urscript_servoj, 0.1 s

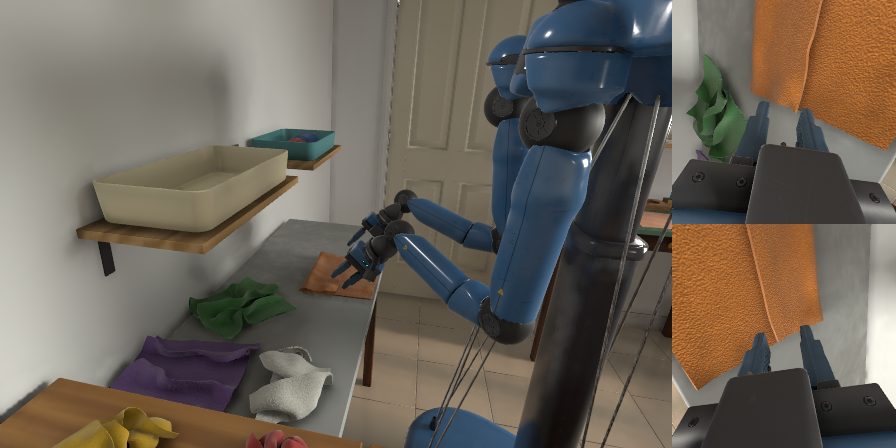R joints 22 -15 122 24 -70 -116, 465 -274 58, 67 15 -73, 73 0 68, 35. L joints -45 -3 110 -23 -70 -48, 466 -53 57, 67 -15 -73, -73 0 -68, 32. Torso joints 660. Base. Camera 280 887 577, 20 -92 -35, -97 -22 2
servoj([0.3756, -0.2703, 2.1315, 0.4249, -1.2290, -2.0232]) # right
rq_move(161) # right
servoj([-0.7848, -0.0488, 1.9201, -0.4029, -1.2233, -0.8323]) # left
rq_move(168) # left
set_torso([0.660])
set_base([0.000, 0.000, 0.0000])

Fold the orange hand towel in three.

servoj([0.3634, -0.2544, 2.1567, 0.3640, -1.3359, -1.9673]) # right
servoj([-0.7853, -0.0316, 1.9383, -0.3467, -1.3249, -0.8504]) # left
rq_move(154) # left
set_base([0.000, 0.000, 0.0001])
